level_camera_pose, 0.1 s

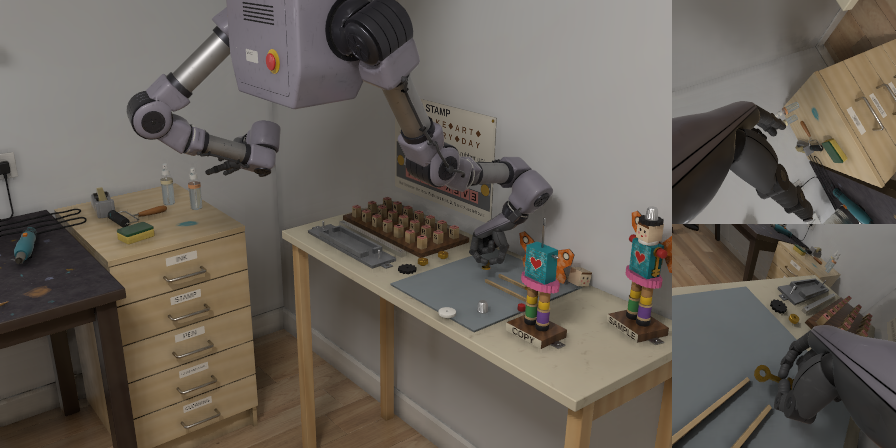R 358 810 1744, 1 99 -14, -82 9 57, 0, tips 15 37 109, 21 52 110, 5 44 65, -12 42 57, -28 39 52. L -340 631 2016, -90 42 10, -22 -24 -95, 96, tips 15 12 123, 26 -105 124, 5 -106 125, -16 -106 122, -40 -102 103. Base. Camera 1643, -1 37 93, 100 3 0
R590702686501599486418509557000t500500500i500500500m500500500r500500500l500500500 L415658754410542510478476405096t500500500i500500500m500500500r500500500l500500500 B500500500

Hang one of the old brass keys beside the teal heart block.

Rt501508497i499493496m500501499l500500499
